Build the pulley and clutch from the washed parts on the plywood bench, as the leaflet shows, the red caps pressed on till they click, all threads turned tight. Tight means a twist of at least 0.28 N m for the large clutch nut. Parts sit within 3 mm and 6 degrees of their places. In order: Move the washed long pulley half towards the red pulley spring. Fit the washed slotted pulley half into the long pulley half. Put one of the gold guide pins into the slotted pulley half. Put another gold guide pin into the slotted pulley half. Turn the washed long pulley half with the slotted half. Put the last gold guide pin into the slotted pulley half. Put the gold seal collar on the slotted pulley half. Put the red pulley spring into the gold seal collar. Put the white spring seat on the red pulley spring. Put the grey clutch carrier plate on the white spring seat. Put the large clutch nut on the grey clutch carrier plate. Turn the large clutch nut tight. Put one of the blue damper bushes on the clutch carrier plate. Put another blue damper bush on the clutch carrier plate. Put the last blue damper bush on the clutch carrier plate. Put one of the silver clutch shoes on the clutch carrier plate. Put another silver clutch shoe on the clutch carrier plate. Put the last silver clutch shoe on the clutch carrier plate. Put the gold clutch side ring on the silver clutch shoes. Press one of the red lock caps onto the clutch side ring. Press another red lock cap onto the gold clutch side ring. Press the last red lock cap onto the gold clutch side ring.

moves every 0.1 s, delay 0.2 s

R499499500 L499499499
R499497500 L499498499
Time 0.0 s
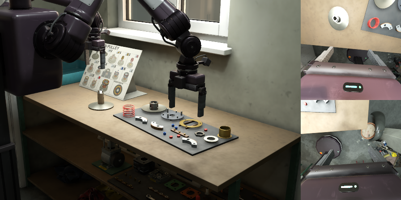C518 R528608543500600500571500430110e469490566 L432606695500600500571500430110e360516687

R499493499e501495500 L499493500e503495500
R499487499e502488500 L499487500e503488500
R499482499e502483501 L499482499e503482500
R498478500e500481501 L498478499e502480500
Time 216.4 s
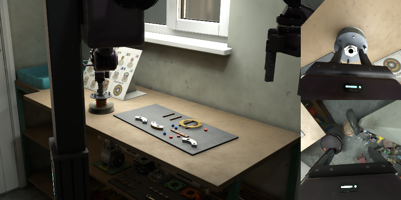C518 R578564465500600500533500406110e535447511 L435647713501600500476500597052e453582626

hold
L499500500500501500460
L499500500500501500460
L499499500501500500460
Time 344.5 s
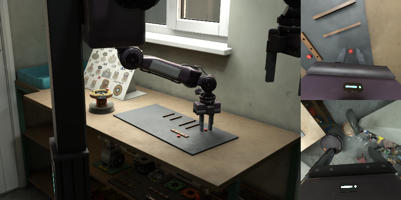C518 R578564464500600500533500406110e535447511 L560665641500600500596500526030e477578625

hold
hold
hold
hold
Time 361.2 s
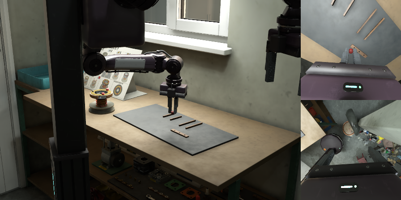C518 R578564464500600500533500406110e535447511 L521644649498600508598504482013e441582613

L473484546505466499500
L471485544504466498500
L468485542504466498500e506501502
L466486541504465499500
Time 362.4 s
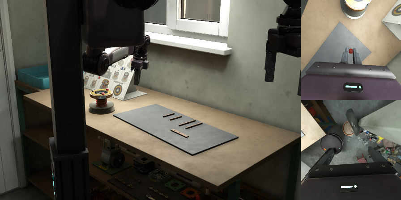C518 R578564465500600500533500406110e535447511 L477627702488599511510491599013e445582615

L450500519502459496500
L449502516502458496500
L449505512501457495500
L450506510501457495500
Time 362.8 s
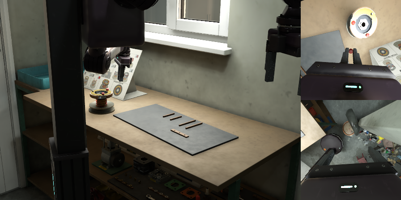C518 R578564465500600500533500406110e535447511 L455627711489599505450490586013e446582620

L452509506500457495500
L455512504500460495500
L465516502500469496500
L476518501500479497500
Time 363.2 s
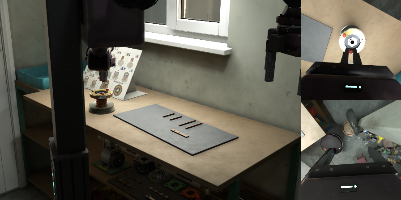C518 R578564465500600500533500406110e535447511 L434631715496600500407496536013e448581627

L487516500501488499500
L495512500
L498508499500499500500
L499504499
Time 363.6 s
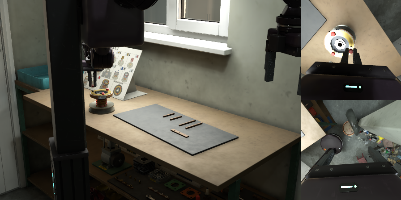C518 R578564465500600500533500406110e535447511 L425638716500600500400500509013e449580630

hold
L500501499
hold
hold
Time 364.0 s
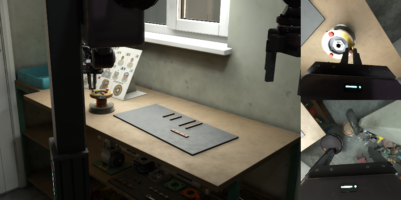C518 R578564465500600500533500406110e535447511 L425640716500600500400500508013e450580631

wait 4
L500499498
hold
L499499499
hold
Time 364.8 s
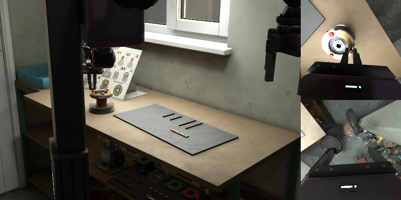C518 R578564465500600500533500406110e535447511 L425640716500600500400500508013e450581630

L499500500
L499504499
L499507499
L500506499
L500503500
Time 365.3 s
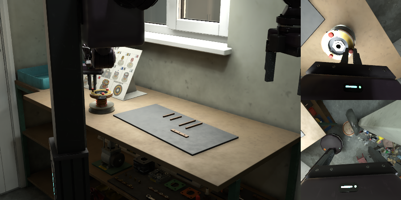C518 R578564465500600500533500406110e535447511 L425642716500600499400500509013e450580631

L499501499
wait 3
L499502499
L499504499
L499506499
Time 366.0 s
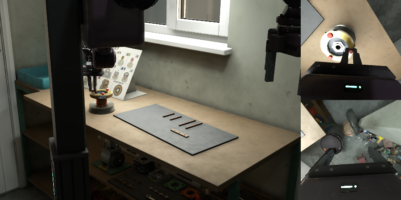C518 R578564465500600500533500406110e535447511 L425643716500600500400500509013e450580631

L499507499
hold
hold
L499505499
L499502499
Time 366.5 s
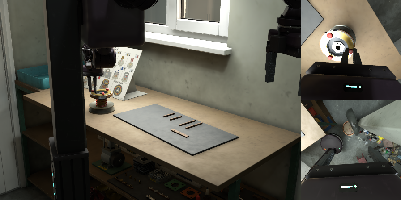C518 R578564464500600500533500406110e535447511 L425643716500600500400500509013e451580631

L499500499
L499498499
hold
L499497499
hold
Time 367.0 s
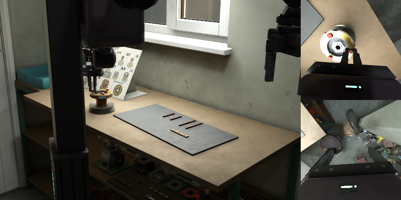C518 R578564465500600500533500406110e535447511 L425643716500600499400500509013e450580631

hold
L499498499
L499499499500500500513
hold
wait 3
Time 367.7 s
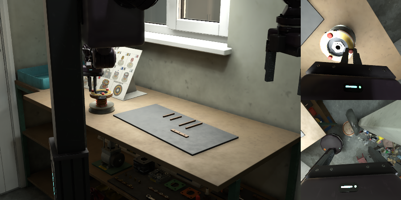C518 R578564465500600500533500406110e535447511 L425643716500600499400500509013e450580631

L500500499
hold
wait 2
L499482501
L499467503
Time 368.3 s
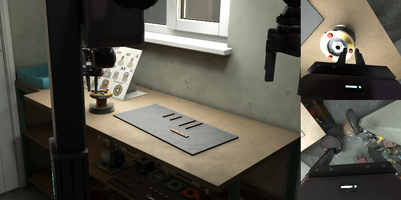C518 R578564465500600500533500406110e535447511 L425643716500600499400500508026e450580631

L499472506
L500485508
L500490519500500500500
L500490530
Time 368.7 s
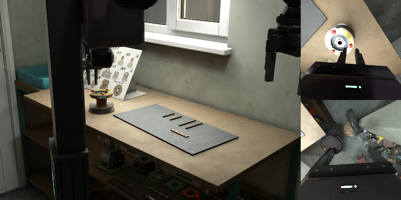C518 R578564465500600500533500406110e535447511 L425633718500600500400500508026e447580633

L500488539
L501488542
L501489535e498483531
L500491523
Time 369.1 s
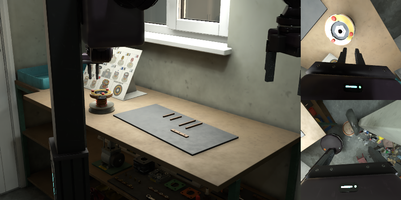C518 R578564465500600500533500406110e535447511 L425628732500600499400500508026e446573648

L499494512
L499496506
L500498502
hold
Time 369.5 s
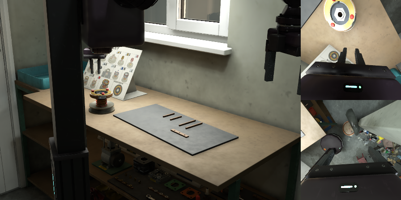C518 R578564465500600500533500406110e535447511 L426626742500600499400500508026e446569655

hold
hold
hold
hold
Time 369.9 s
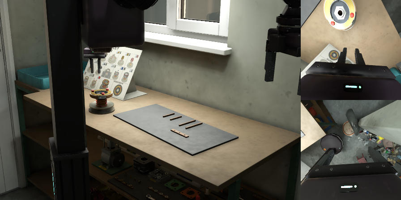C518 R578564465500600500533500406110e535447511 L426626742500600499400500508026e446569655

hold
hold
hold
hold
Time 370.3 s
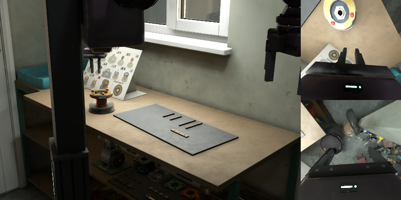C518 R578564465500600500533500406110e535447511 L426625742500600500400500508026e446569655

hold
hold
